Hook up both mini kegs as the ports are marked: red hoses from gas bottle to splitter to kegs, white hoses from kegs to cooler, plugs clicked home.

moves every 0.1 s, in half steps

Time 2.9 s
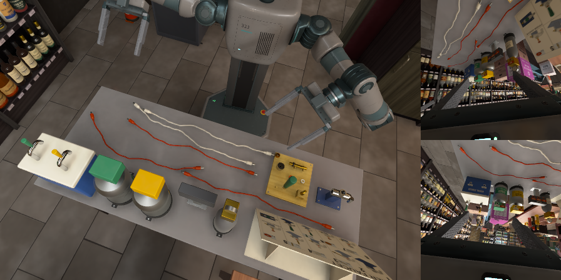C564 R426662414475559423595502470128e402663528 L562674344427560468544505410128e668696377

R502498501 L502498501
B501496499
B505486497
B510473494
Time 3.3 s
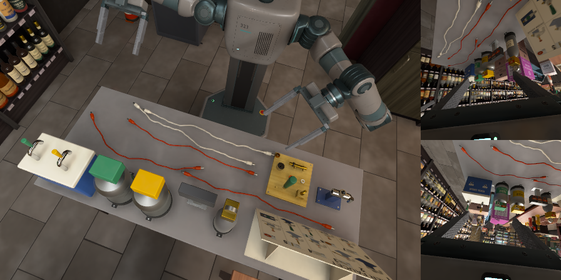C564 R423661415474559423595502469128e400663528 L559674344426560468543506410128e665696377

B515461490
B519451488
B521444486
R499498504 B521442486
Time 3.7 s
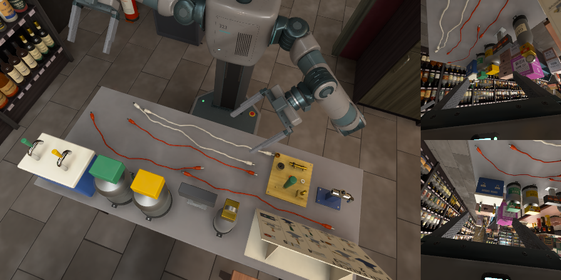C564 R399662416472559424594502466128e380663531 L532675341426560471540506409128e639696371

B520444486
B519449488
B516457490
B512469492
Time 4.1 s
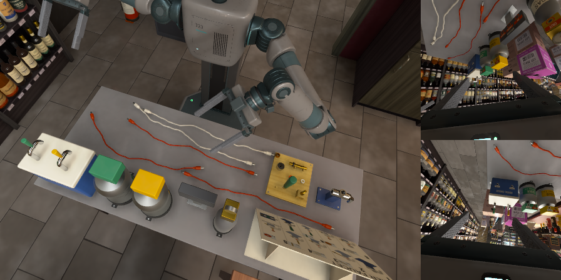C564 R372662421469559425593501463128e358663536 L502674341425560473537505407128e611696366

B507482495
hold
hold
hold
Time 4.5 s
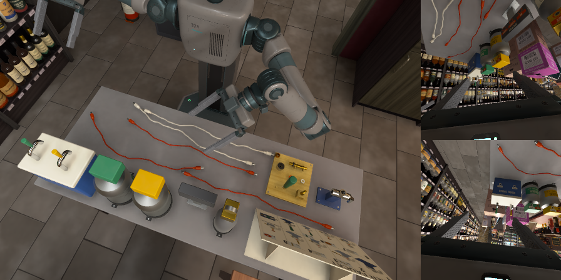C564 R368661422468559426593502462128e354662537 L498674341424560474536506407128e606696365

hold
hold
hold
hold
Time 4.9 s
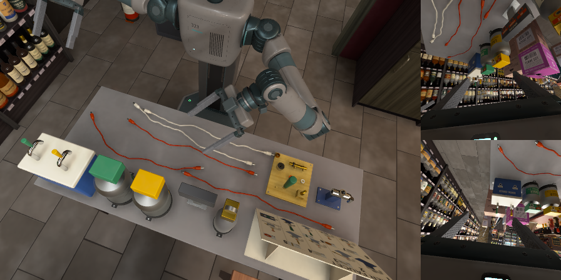C564 R367662422468559426592502462128e353663537 L496674340424560474536505407128e605696365

hold
hold
hold
hold
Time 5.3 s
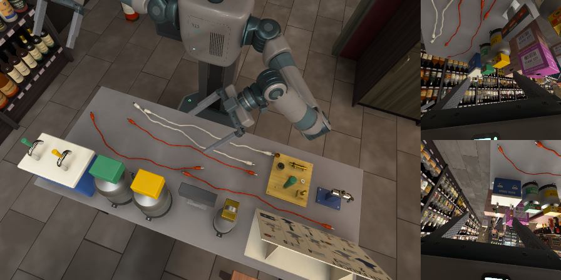C564 R367662422468559426593502462128e353663537 L497674341424560474536505407128e605696365

R512512492498496492460 L517508495499502496460
R522528482493492483460 L536520488497504490460
R535548468490486472460 L560536478498508484460
R543560459486484464460 L575548469499510480460
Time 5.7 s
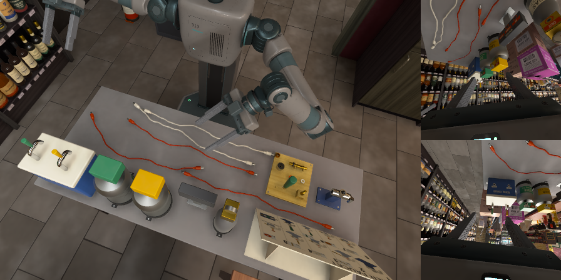C564 R370665419475559423594494465086e352669535 L501677339426563475535503406088e608696366

R550568455485482459460 L584556465498512476460
R552570455484480457477 L590558463497512474473
R554570454484480457500 L594558464495512474500
R552568453487480458500 L594556464495512474500
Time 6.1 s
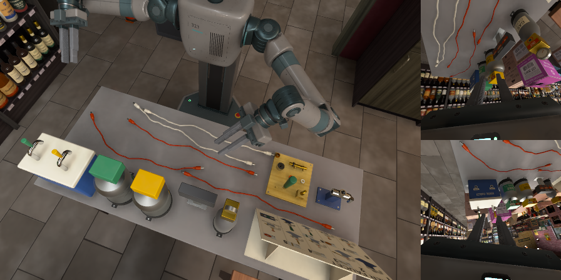C564 R379678411500555416592467478032e348693525 L517687332435573479528497404032e616697370

R551554451492480471500e505584464 L585550469496510476500
R550542447496480485500e500504494 L570540477497508480500
R547530446501482496500e491446506 L561532479498506484500
R544526449502484501500e489436497 L554528483498506486500
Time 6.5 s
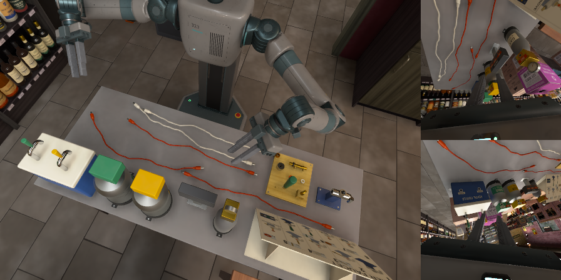C564 R386685402515553416590457489032e349701521 L528694328442579481522492403032e621697373

R536520455503486505500 L548524485499504488500
R530514459504488507500 L540520487499504488500
R527510462505488509500 L536518488499504490500
R527508464505488511500 L534516489497504490500
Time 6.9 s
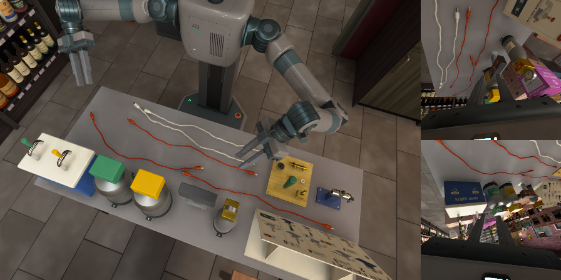C564 R391688395518555419592461494032e347698514 L534698325447583482519491402032e624697375

R529508463505488511500 L534516489498504492500
R537510453506486513500 L544522486497504488500
R553516430509480518500 L563530481498506484500
R571524410513474524500 L582540474499510480500
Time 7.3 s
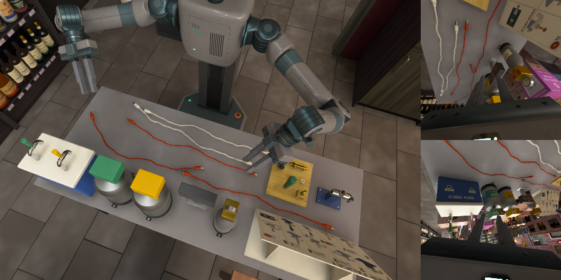C564 R398691386521560423595469501032e348703497 L542702323452586482516488402032e626697376

R586530398514468529500 L595546468498510478500
R595534400514468529500 L603548466498512476500
R602536408514468529500 L603546468495512474500
R606538417514468529500 L606544469495512474500e533480522
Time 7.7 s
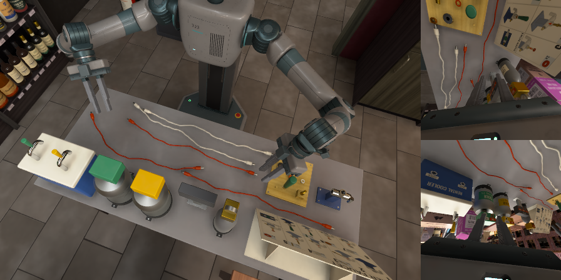C564 R411696371523569431597482515032e354705467 L556709318461591484508486401032e631696379

R610542425514468529500 L604542470495512474500e530478521
R611546429514468529500 L606540469495510474500e526482518
R614548432514470527500 L605538467495510474500e518490514
R615548436514470527500 L605538467497510474500e513490509
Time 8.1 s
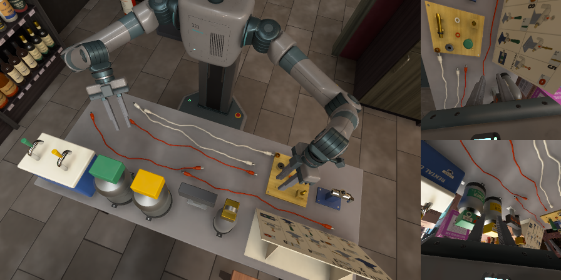C564 R431704358523579443594497533032e365704445 L575717312475595484499483402032e636693383

R616548440514468529500 L605536467497512472500e511496509
R614550448515466531500 L606534469497512472500e511496509
R613552457515466531500 L606532469495512472500
R608552464515464531500 L606530469495512474500
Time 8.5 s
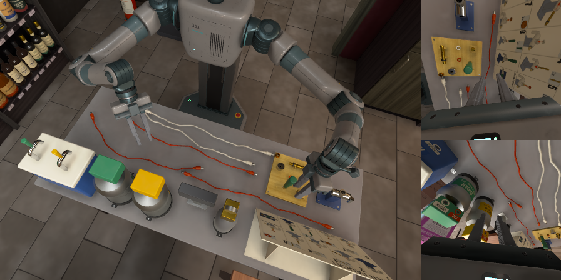C564 R450713349518587454586509550032e379701427 L592723306488598483490482402032e638692385

R604550472515464531500e586470421 L605528467495512474500
R598548478517464531500e584456428 L607526467495512472500
R592546481517466531500e580440435 L607524465495512472500
R585544485517466531500e581448441 L607522465497512472500
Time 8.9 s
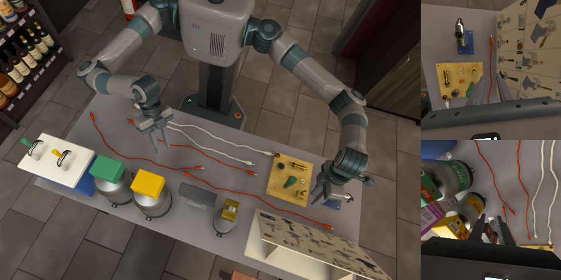C564 R464720345512592464574516566032e393694414 L607727301499598482481482403032e640691387

R579540487515466531500 L607520465497512472500
R572538491515464531500e590464449 L607522465496512470500
R566534491515464531500e589452453 L604528464496512470500
R558534493517466531500e590454457 L595540462497510472500
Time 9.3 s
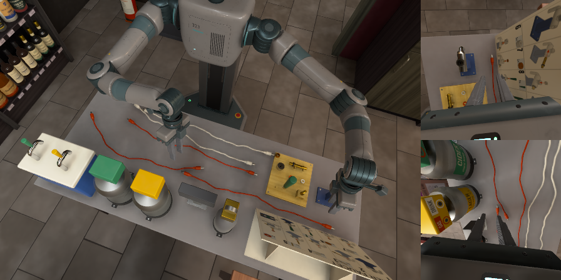C564 R476727343501596473556522580032e407687406 L625731295513597480472484405032e640690387

R552538492517466531500e591460463 L583556461500508475500
R547554491519470532500e598462465 L564570460503506479500
R538578488521474532500e607482465 L541584462505504482500
R527600484523480531500 L522592465507502486500
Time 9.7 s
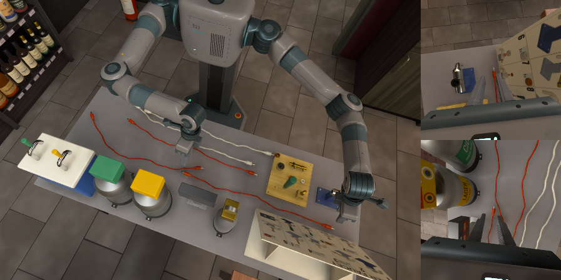C564 R485735341487598483537521591032e423680400 L637742289523595481467489406032e637694384

R514618482522488529500 L504594470508500490500
R504622484519494526500 L496590476508500492500
R498608486515500519500 L491574482
R495578491510500514500 L492552488503500495500
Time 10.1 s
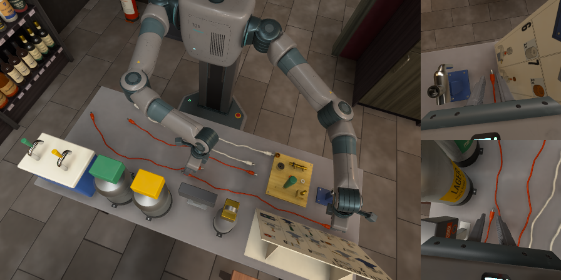C564 R486756338472596495530514594032e438687397 L637758283528595486466496406032e629697379

R495546497 L497528495
R498520501501500504500
hold
L497496503500500500500
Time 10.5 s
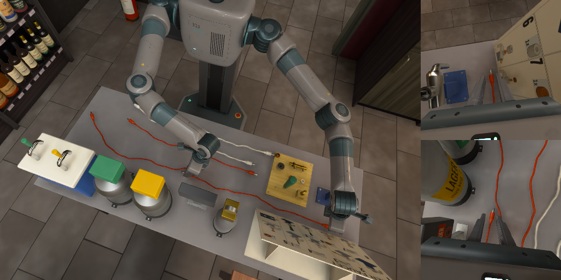C564 R486761337470595496529513595032e442690396 L637761283529595486466496406032e627699378

hold
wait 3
R499496504
R498494507 L497494505
hold
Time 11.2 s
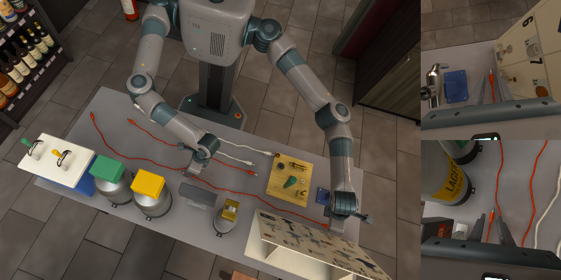C564 R486761337470595496529513595032e442690396 L637761283529595486466497406032e627699377

L497494505
hold
hold
R496514501500498500492 L497512505500498500492
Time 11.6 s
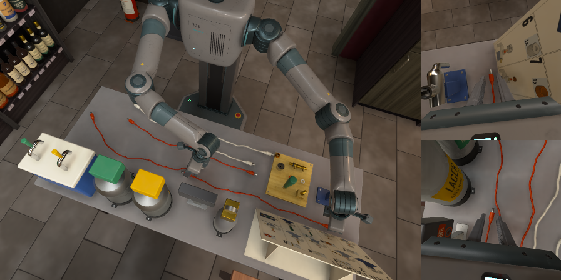C564 R486760338470595496529513595032e442690396 L637761283529595486466497406032e627699377

R494528500501494498500 L495526505
R494538500 L495536505
R496538499 L495536505
R498532501500498500500 L497532505
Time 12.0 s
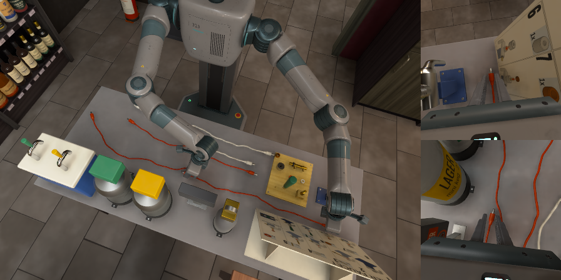C564 R485766337471596496527512595024e441692397 L636766283529595486467497406024e627701378

R501526502 L499524504
R499516502 L499514504
L499506504
hold
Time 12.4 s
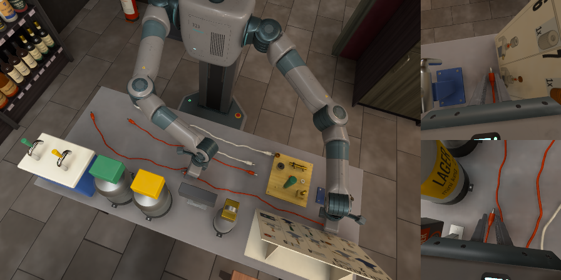C564 R485769337470595496527512596024e442694397 L636769283529595486467497406024e626702378

hold
R499498504500500500476 L499498502499500498476
hold
R499500504
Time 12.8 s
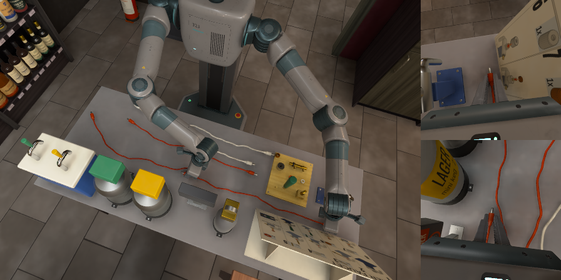C564 R485769337470595496527512596016e442695397 L636770283530594486467497406015e626703378

hold
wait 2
R501472502498496499500 L497468503501504502500
R501442502498490499500 L493438504499510502500
R504404501495480497500 L482400509499520502500
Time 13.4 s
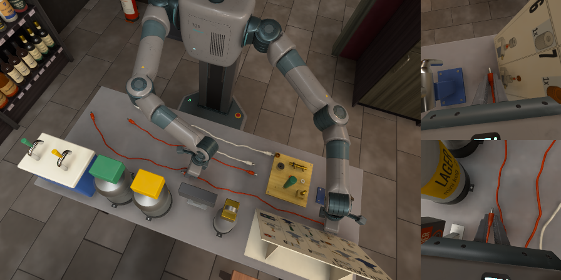C564 R485766337471595495525513596015e441693397 L636767283529595486465497406015e627701378

R509382504495470495500 L467378515497530503500
R518382504492462492500 L446378523497540503500
R521394503489458491500 L429388528497546503500e535474524
R527410501489456491500 L413402532497548503500e528482519
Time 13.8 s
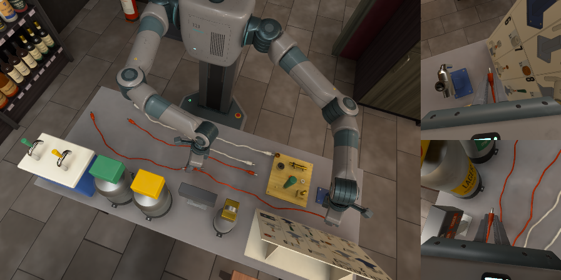C564 R488749337476596485507517598015e435682397 L629748286525594478448494415015e634695382

R529420500489454491500 L406410536497550505500
R534426497490454492500 L399418540497550505500
R536430496490452492500 L394424543497550505500
R540436495490452494500 L388430547497550505500
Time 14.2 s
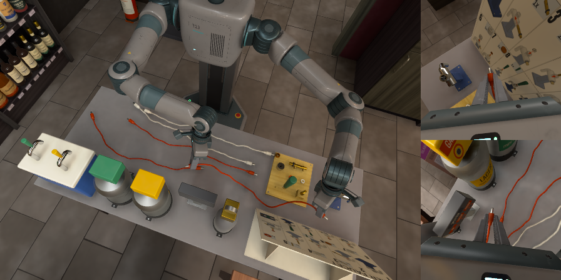C564 R493736336485596475483523596015e430676398 L613735291516594471427491433015e638692385

R544440492492452494500 L383436548497550505500
R545448490493452496500 L375442550497552505500
R548452487493452498500 L370448550499550504500
R552460486494452500500 L365454553499550504500
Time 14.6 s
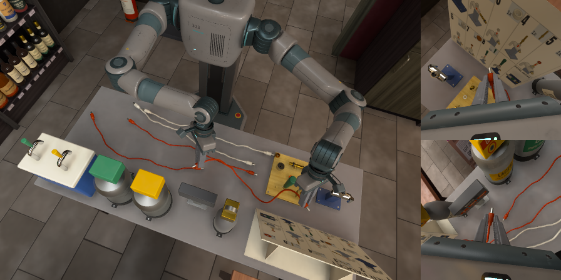C564 R499729335494595469462527588015e430672399 L597726297506594466413489453015e639690386

R556464485492452502500 L361462554501548504500
R557472482492452502500 L359470553501548504500
R558478478493452504500 L356474551502548506500
R556492477493452504500 L353476548502546506500
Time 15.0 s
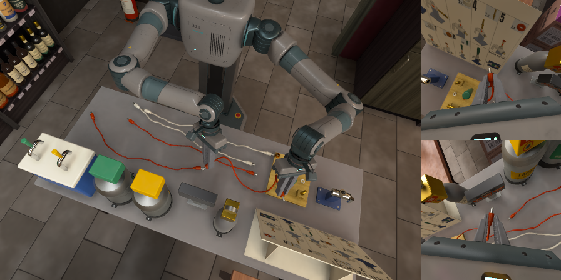C564 R510723331503594465437529572015e434670398 L572720306494594466403487481015e634690381

R553508473495452505500 L353478546502546506500
R540536471495452503500 L353478540499546504500
R525564468494452502500 L356480533499546504500
R508592467492454500500 L371484512499548504500
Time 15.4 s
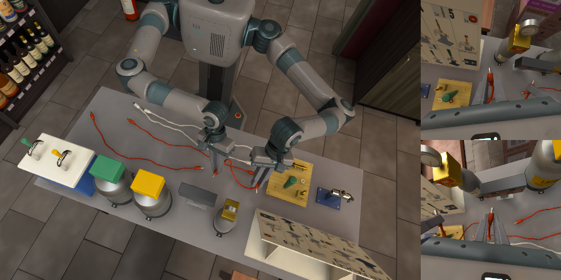C564 R517727326510593464419529551015e439673397 L548717312483594469401484506015e624690374

R494608464493456498500 L390490492499546504500
R487594460495466497500 L423496467499538504500
R484566457495476497500 L450500451499526502500
R487534468 L473500460
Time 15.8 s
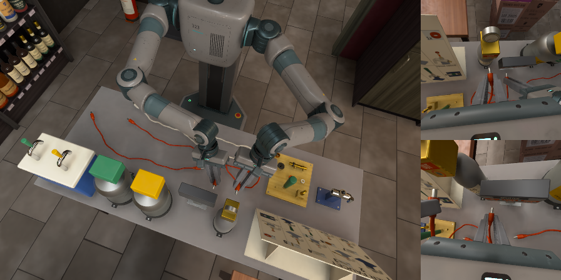C564 R516742321518592465411531534015e436684397 L534716309476593474405483527015e614690368

R493514481 L487500476498506501500
hold
L498496499
hold
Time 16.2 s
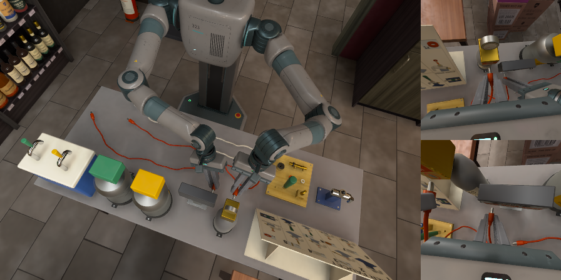C564 R515745317520591464410532530015e437686397 L532717305474593474407482531015e612690367

hold
hold
hold
R496498499 L496496499
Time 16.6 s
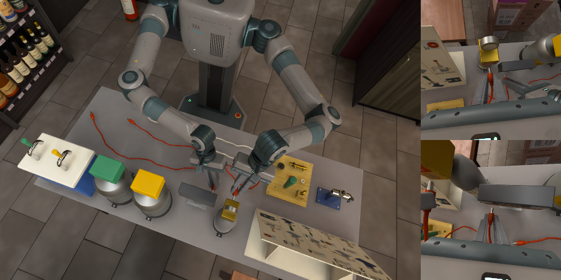C564 R515745317520591464410532530015e437686397 L532717304474593474406482531015e611690367

R495498495 L494496493
R493498489 L492498488
R492498486 L491498484
R491498482 L491498482
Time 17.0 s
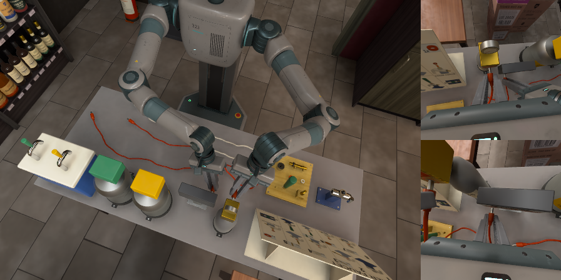C564 R514745315520591464410532530015e437686397 L531717302474593475407482531015e610690366

R490496480 L490496480
R486496473497500503500 L489496474496500501500
R484496465495502503500 L487496466492498502500
R482498455490504503500 L484496457490498503500
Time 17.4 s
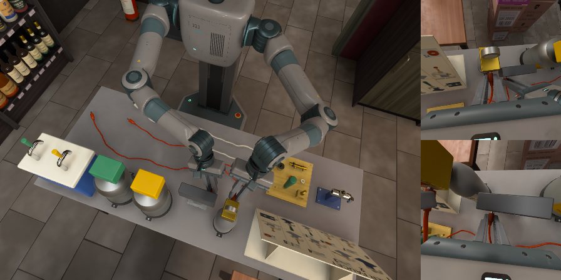C564 R513745312520592465410531530015e440686396 L530717299474593475407482531015e607689365

R481496451488504503500 L483496453488498503500
R481498453 L484496457489498505500
hold
hold
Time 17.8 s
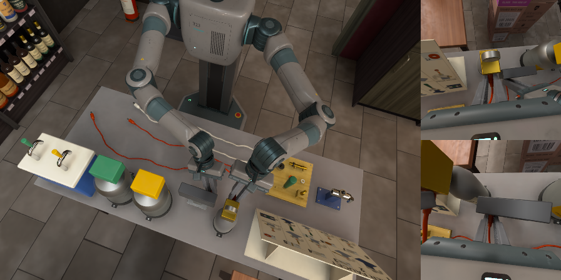C564 R513745310518592464410530531016e443686396 L530716298474593474407483531015e604689365

R487498466
hold
hold
hold
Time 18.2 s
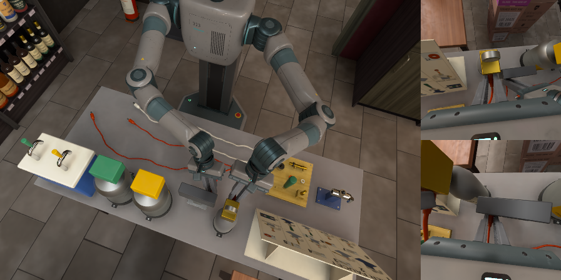C564 R513745310518592464410530531016e443686396 L530716298474593474407483531015e604689364

R488498470 L487498468
R495498489496500499500 L495498489494498502500
R501498510502500499500 L503498510500500500500
R501498512 L501498512
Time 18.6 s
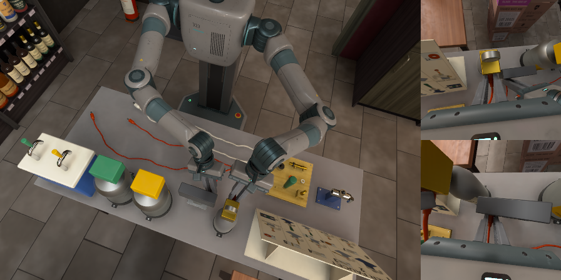C564 R513745310518592465410530531016e442686396 L530716298474593474407483531015e605689364

R500498508 L500498508
hold
hold
L500494506 B500500500
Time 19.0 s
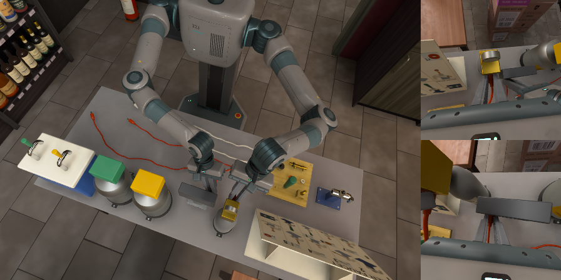C564 R513745310518592465410530531015e441685396 L530716298474593474407483531015e606689365

hold
hold
hold
R497498505500500500517 L499494504500500500517
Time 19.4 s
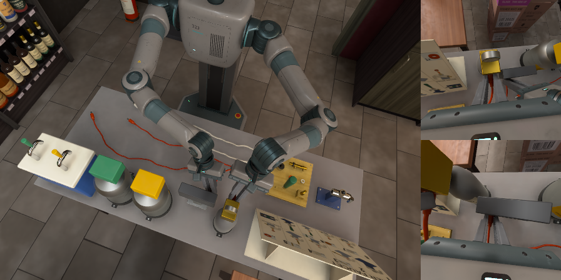C564 R513745310518592465410530531015e441685396 L530716298474593474407483532015e607689364

hold
hold
hold
R501496502
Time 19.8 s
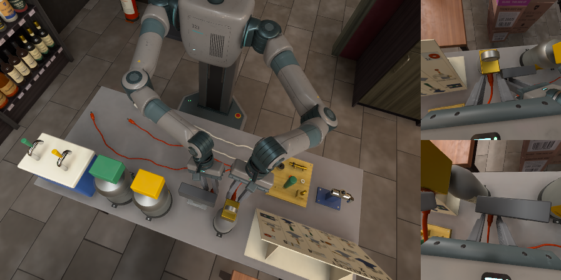C564 R512745311518592465410530531032e440685396 L530716298474593474407483532032e607689365

R503476510 L500486508
R502450522500502500500 L502470514
R488440540502514499500 L503452528500492500500
R466446559503528497500 L502446539499482498500
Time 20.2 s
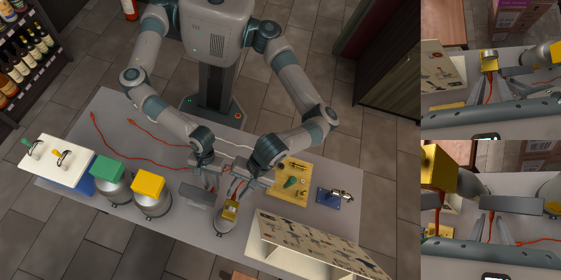C564 R513739313518592465410530533032e439682396 L530713299474593474406483531032e607687365

R448464568505542495500 L498454546499474498500
R432478570505548495500 L492472546499468498500
R426488570507550494500 L489488544501464498500
R421492569507550496500 L486496541502462499500e490488494
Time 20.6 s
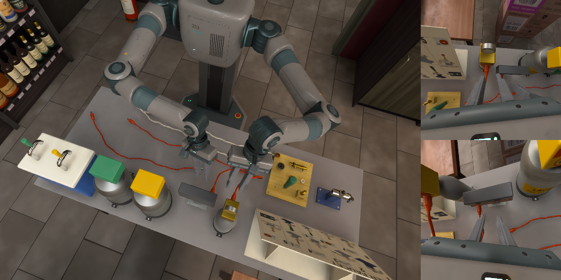C564 R502735325511592463424531557032e427678398 L529707307481593470402484512032e607684365

R414494573507550496500 L484502542502462499500e493480498
R408496575505550497500 L482506540502462499500e491482496
R399498579505550497500 L480512543502462501500e493480498
R391498579505550497500 L478514541502462501500e486476495
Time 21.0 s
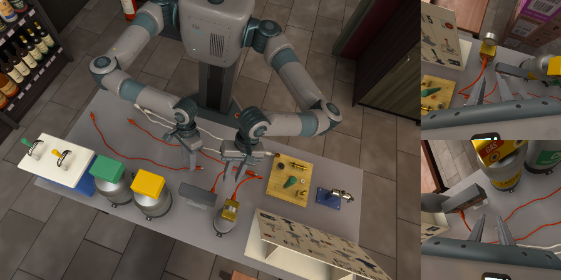C564 R487734336503593464443531576032e414676403 L527709313487594467402484491032e606681364

R383502581508548498500 L477518539502462501500e486482495
R377504581508548498500 L476520540502462501500e479482493
R372506580506546498500 L474524540503462503500e479484493
R371508581506544498500 L473526538503462503500e473488491
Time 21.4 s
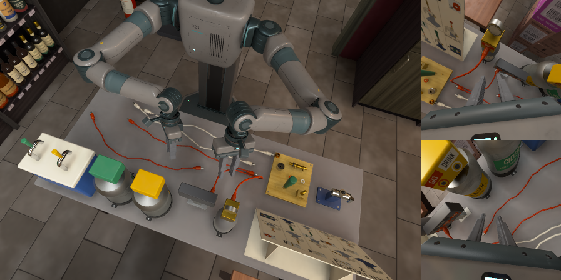C564 R467735348495594467466529589032e398676410 L523712319493594466406483470032e604678364

R369508581506544500500 L471528539505462503500e468486490
R368508579506542500500 L469532539505462503500e466480490
R368508579506542500500 L469534537505462503500e466484490
R370508579504542499500 L469534537503462505500
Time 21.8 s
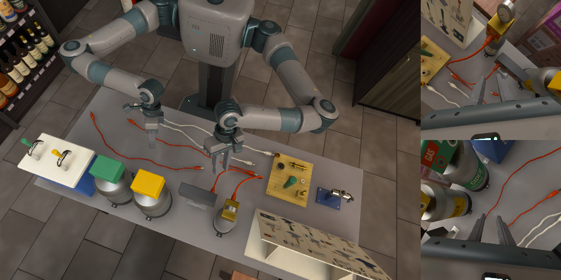C564 R446737361488595472488527596032e383677421 L518718325499595468415482450032e600675362

R371508581504542499500 L467536538503462505500e460500488
R371508581504542499500 L466538536503462505500e462494490
R372508580506542500500 L464540537503462505500e458498489
R372508580506544500500 L466540536503462505500e458508489
